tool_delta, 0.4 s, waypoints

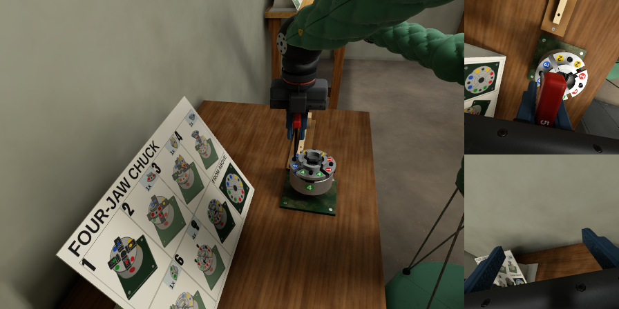R 177 108 998, -94 29 -15, -3 37 93, 110. L 111 416 600, 0 100 0, 98 0 -18, 15. Camera 1416, -5 61 79, 100 8 0

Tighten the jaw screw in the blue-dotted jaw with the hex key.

R500498502500500500500 L498499505500500500486
